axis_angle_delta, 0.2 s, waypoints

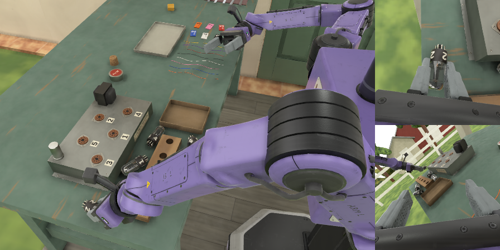R 376 -416 124, 61 79 -7, 71 -58 -41, 94. L 604 189 51, 64 -17 -75, -35 -93 -9, 27. Camera 351 507 697, 10 -69 -72, -99 -14 0

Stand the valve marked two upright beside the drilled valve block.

right position: 0.0 0.0 0.0
left position: -2.7 -2.4 3.0; rotation: 0.72 0.37 -0.59 28.5; gripper: 1.7
